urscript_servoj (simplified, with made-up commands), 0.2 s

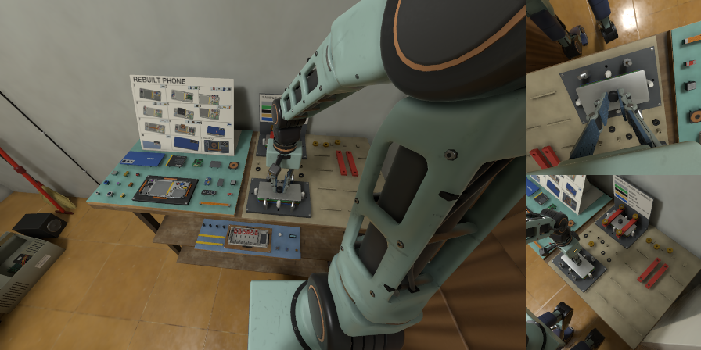R joints -3 9 9 125 -2 46 20, 386 76 53, 0 0 -100, 11 99 0, 21. Torso joints 290. Base. Head 0 49. Camera -2 135 559, 66 0 -75, 0 -100 0
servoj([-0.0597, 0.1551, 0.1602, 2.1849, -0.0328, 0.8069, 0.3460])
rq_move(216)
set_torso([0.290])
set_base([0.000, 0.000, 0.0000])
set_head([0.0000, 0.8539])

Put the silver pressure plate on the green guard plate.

servoj([-0.0603, 0.1577, 0.1601, 2.1870, -0.0336, 0.8011, 0.3469])
rq_move(255)
set_base([0.000, 0.000, -0.0001])
